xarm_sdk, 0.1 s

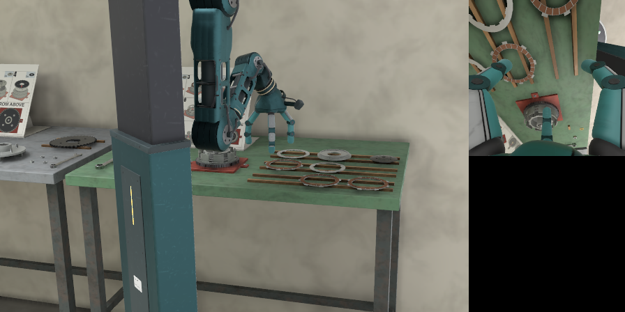R 309 91 951, -1 1 -100, -100 5 1, 126, tips 0 -71 153, 61 35 153, -61 35 153. Base. Camera -745 -1385 1404, 51 82 -26, 84 -54 -3
arm.set_servo_cartesian([308.8, 90.7, 950.9, 179.3, 0.4, -92.7])
arm.set_gripper_position(722)
arm.move_thumb(0.0, -71.4, 152.6)
arm.move_index(61.3, 35.4, 152.6)
arm.move_middle(-61.4, 35.5, 152.6)
base.move(0.0, 0.0, 0.0)

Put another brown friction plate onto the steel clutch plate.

arm.set_servo_cartesian([347.2, 40.6, 949.8, 179.6, 0.0, -101.7])
arm.set_gripper_position(723)
arm.move_thumb(0.0, -71.6, 152.5)
arm.move_index(61.9, 35.2, 152.6)
arm.move_middle(-61.9, 35.3, 152.5)
base.move(0.1, 0.0, 0.0)
